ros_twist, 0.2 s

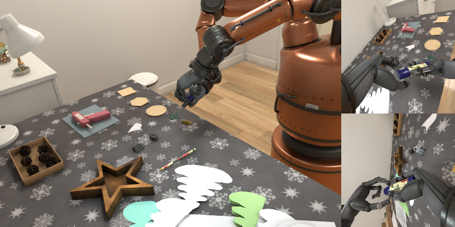R 612 -149 157, 56 70 45, 75 -19 -64, 17, tips 13 23 105, 20 52 105, 5 54 105, -8 37 47. L 625 -124 178, -30 -21 -93, -85 50 17, 38, tips 13 -14 104, 20 -65 106, 5 -64 105, -9 -34 56. Camera 1171 568 642, -47 -71 -51, -80 60 -10

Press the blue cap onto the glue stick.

right_twist: {linear: {x: 0.000, y: 0.000, z: 0.000}, angular: {x: 0.00, y: 0.00, z: 0.00}}
right_gripper: {position: 0.002}
right_thumb: {thumb_x: 0.000, thumb_y: 0.000, thumb_z: 0.000}
right_index: {index_x: 0.000, index_y: 0.000, index_z: 0.000}
right_middle: {middle_x: 0.000, middle_y: 0.000, middle_z: 0.000}
right_ring: {ring_x: 0.000, ring_y: 0.000, ring_z: 0.000}
left_twist: {linear: {x: -0.006, y: -0.001, z: -0.013}, angular: {x: 0.00, y: 0.00, z: 0.00}}
left_gripper: {position: 0.038}
left_thumb: {thumb_x: 0.000, thumb_y: 0.000, thumb_z: 0.000}
left_index: {index_x: 0.000, index_y: 0.000, index_z: 0.000}
left_middle: {middle_x: 0.000, middle_y: 0.000, middle_z: 0.000}
left_ring: {ring_x: 0.000, ring_y: 0.000, ring_z: 0.000}
